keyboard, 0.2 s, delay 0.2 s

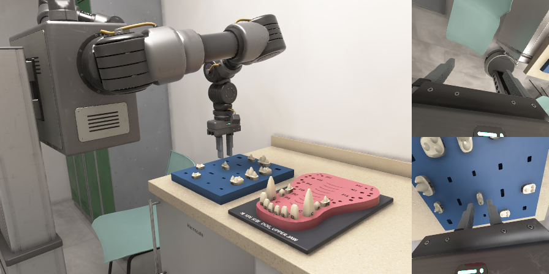R 50 315 1074, 0 100 0, -80 0 -60, 29. L -360 132 1416, 0 100 0, 65 0 -76, 110. Base. Camera 400, -1 23 97, 100 5 0

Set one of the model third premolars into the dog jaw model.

R> f19
